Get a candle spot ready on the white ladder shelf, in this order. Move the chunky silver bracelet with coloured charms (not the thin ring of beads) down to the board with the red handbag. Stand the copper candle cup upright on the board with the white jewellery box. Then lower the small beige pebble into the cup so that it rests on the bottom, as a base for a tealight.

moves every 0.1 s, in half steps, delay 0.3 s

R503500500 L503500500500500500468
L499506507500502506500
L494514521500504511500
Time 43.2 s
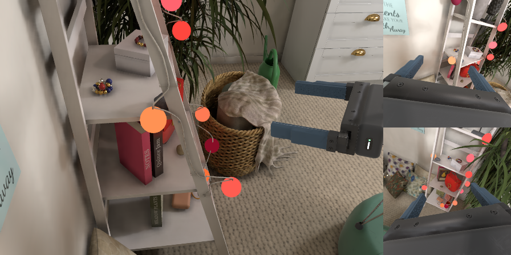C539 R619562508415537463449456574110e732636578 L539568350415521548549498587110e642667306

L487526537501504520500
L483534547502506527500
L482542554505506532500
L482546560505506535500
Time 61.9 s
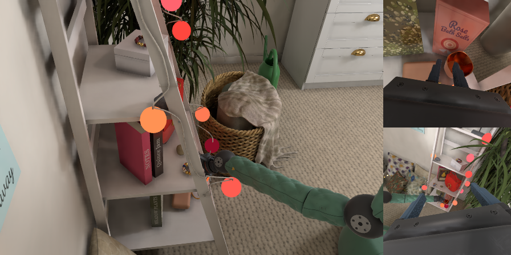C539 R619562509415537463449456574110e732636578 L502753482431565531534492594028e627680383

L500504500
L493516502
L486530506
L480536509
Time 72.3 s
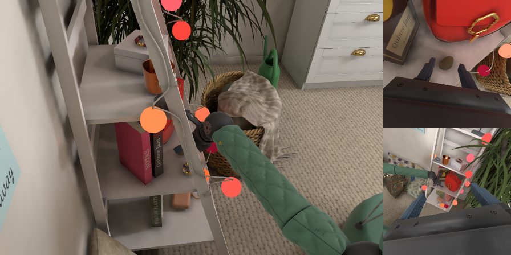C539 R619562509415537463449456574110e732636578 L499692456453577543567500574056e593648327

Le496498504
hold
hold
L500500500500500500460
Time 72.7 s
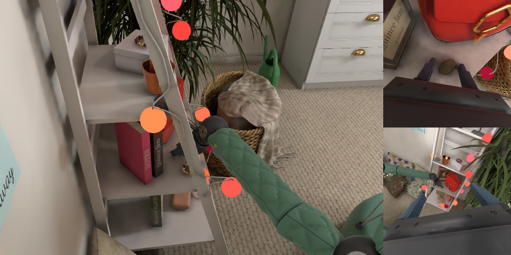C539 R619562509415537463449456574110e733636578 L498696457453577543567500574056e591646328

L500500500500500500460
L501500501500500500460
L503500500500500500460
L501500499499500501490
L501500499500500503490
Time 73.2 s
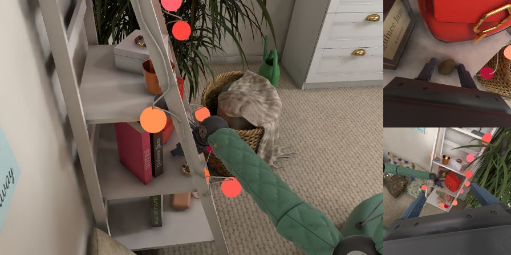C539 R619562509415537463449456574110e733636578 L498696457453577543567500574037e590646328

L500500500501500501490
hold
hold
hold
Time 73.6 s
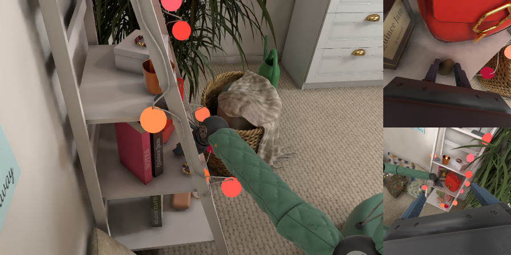C539 R619562509415537463449456574110e733636578 L498696457452577543567500574036e591646327

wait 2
L507480498499500499500
L513456498
L521430501497500497500
L531414505497500497500e483478492
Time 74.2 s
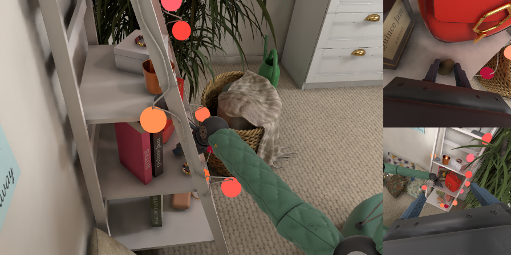C539 R619562509415537463449456574110e733636578 L498694457453577542567500574036e590646327

L534404507494500497500e480478498
L536398509494500495500e475476504
L530394509493500493500e469472509
L524392506493498493500e468470517
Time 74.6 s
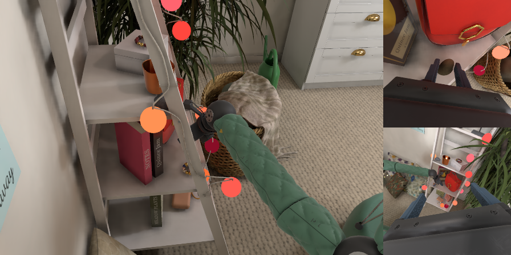C539 R619562509415537463449456574110e733636578 L504677458454579540567501575036e587641324

L520390505494496492500e467468521
L516392504494494492500e465470525
L513390501494492492500e464470529
L511392500496492493500e463466531
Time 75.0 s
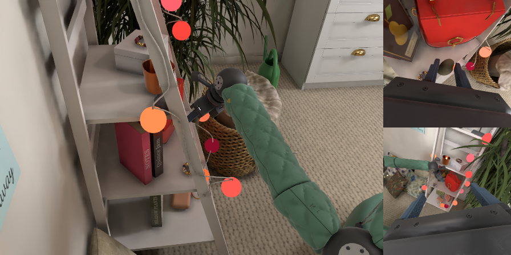C539 R619562509415537463449456574110e733636578 L509655459458583536566501575036e581634326

L508392500494492495500e463466536
L506390497493488493500e462466541
L504392496494486492500e462464546
L496392493494484492500e460460548
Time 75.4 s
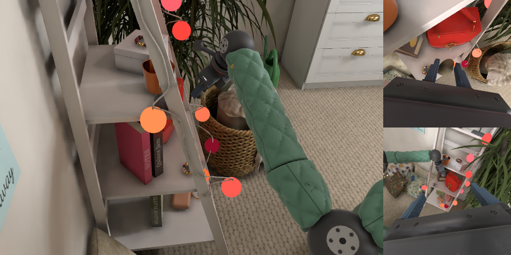C539 R619562508415537463449456574110e733636578 L511631459460587530561501579036e573627332

L475404482494480489500e457440534
L454418470493474487500e451406509
L431440460493472487500e457406496
L419460454495474487500e470434502
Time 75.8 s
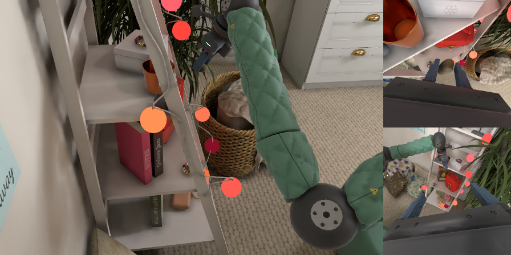C539 R619562509415537463449456574110e732636578 L509609457463591521551501586036e564617340

L425480460497478489500e480448498
R501500499 L432490464498480493500e484454496
L444496469498484496500
L457504479498490496500
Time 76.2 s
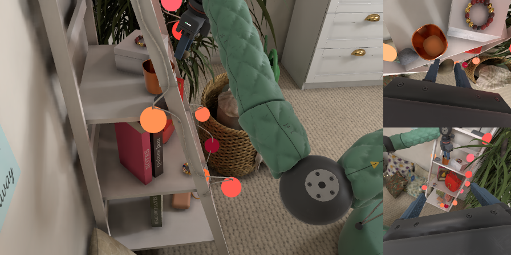C539 R619562509415537463449456574110e733636578 L493600449469595511533500594036e557601339

L476502488500494497500
hold
hold
hold
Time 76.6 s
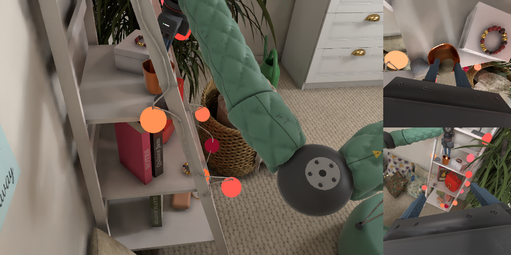C539 R619562508415537463449456574110e733636578 L484600444472596508525500597036e556597339

hold
hold
hold
L503500503
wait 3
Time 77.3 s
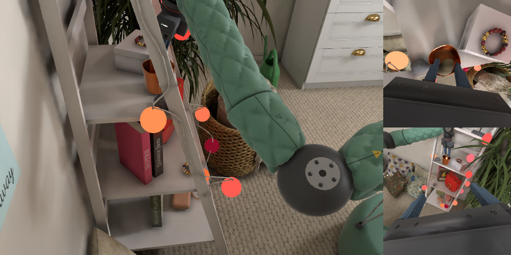C539 R619562508415537463449456574110e732636578 L484600444472596508525500597036e556597339

L501514493
L500530489
L497540492
L497540497
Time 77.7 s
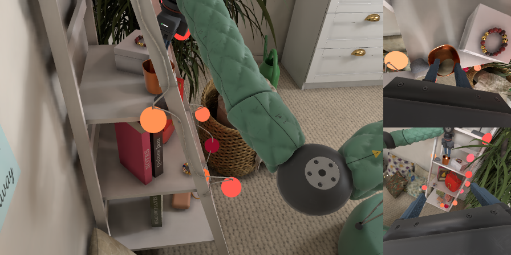C539 R619562508415537463449456574110e733636578 L484601444472596508525500597036e556598339

L497540500
L496538502
L496540502
L497540500
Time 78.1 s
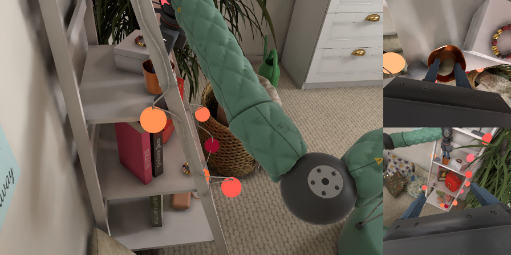C539 R619562508415537463449456574110e733636578 L483610443472596508525500597036e558600337

L497532500
L499524501
L500514500
L501506501
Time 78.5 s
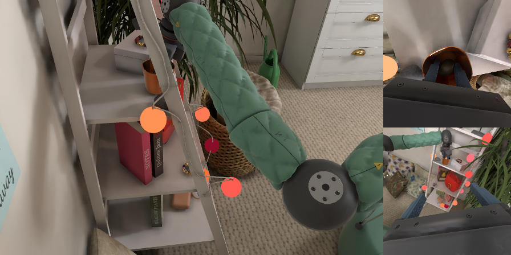C539 R619562508415537463449456574110e733636578 L481618443472596508525500597036e559603336

hold
hold
L503502500500500500510
L501502499500500500504
L503498500
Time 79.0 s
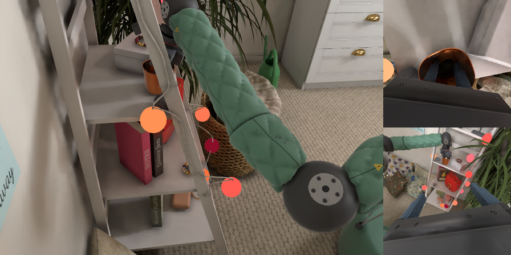C539 R619562508415537463449456574110e733636578 L481620443472596508525500597036e559604336

L504478498
L510452498
L514422497
L517408497500500503500
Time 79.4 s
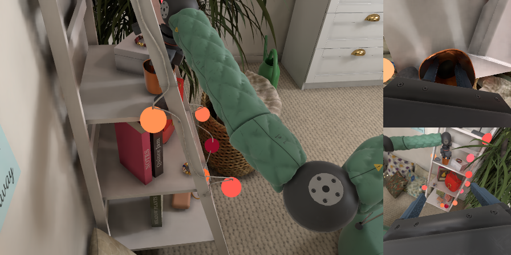C539 R619562508415537463449456574110e733636578 L481619443472596508525500597039e559603336

L527424501503498514500
L538448506506498525500
L546476510508498532500
L546488513508496535500
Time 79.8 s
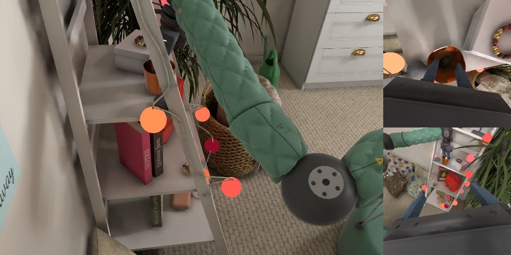C539 R619562508415537463449456574110e732636578 L484603442470595508525500597040e557598335

L546492513508496538500
L546494513508496538500
L547492511508496538500
L548492513508498538500
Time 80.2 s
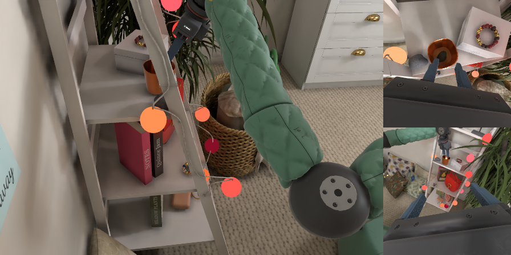C539 R619562508415537463449456574110e733636578 L493598445448584512522500597040e561599328

L547494511508498535500
L541492509508496532500
L537494507506498528500
L530494506504498523500
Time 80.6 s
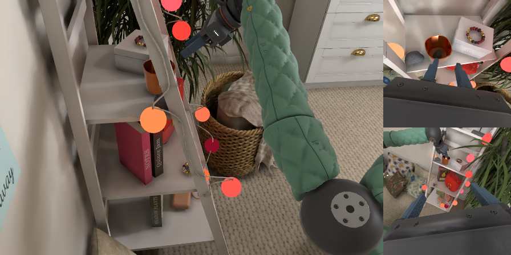C539 R619562508415537463449456574110e733636578 L503596447426566515520500598040e564602322

L519496504502498513500
hold
hold
hold
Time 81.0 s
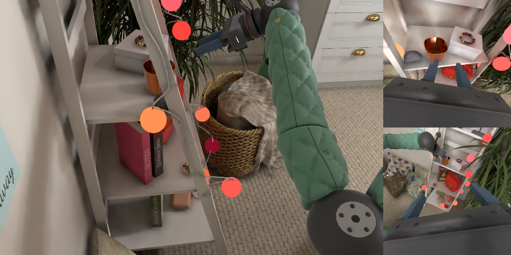C539 R619562508415537463449456574110e733636578 L510594449415550516518500598040e565604321

hold
hold
L501500499
hold
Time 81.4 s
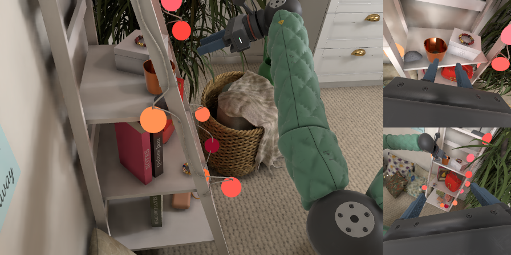C539 R619562508415537463449456574110e733636578 L510595449415549516518500598040e565604321

hold
hold
hold
hold
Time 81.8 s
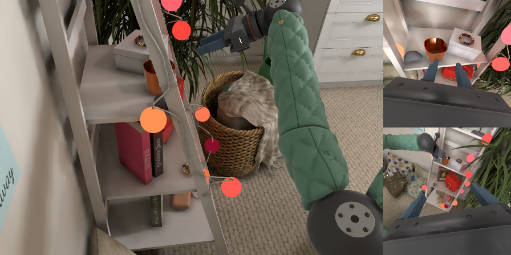C539 R619562508415537463449456574110e733636578 L510595449415550516518500598040e565604320

hold
hold
hold
hold
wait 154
done
